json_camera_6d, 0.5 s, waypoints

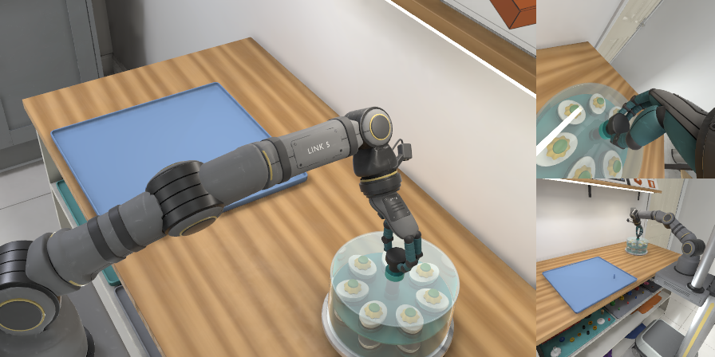R 210 124 1183, 0 76 65, 46 58 -68, 30, tips 10 17 104, 20 59 105, 5 59 105. Base. Camera 1021, 0 -77 -64
{"arm": {"position": [0.210, 0.124, 1.183], "rotation": [0.889, -0.293, 0.351, 0.457, 0.578, -0.676], "gripper": 0.030, "thumb": [0.010, 0.017, 0.104], "index": [0.020, 0.059, 0.105], "middle": [0.005, 0.059, 0.105]}, "base": [0.000, 0.000, 0.000]}

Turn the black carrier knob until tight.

{"arm": {"position": [0.209, 0.125, 1.183], "rotation": [0.930, -0.234, 0.285, 0.368, 0.600, -0.710], "gripper": 0.015, "thumb": [0.015, 0.035, 0.100], "index": [0.019, 0.052, 0.103], "middle": [0.005, 0.053, 0.103]}, "base": [0.000, 0.000, 0.000]}
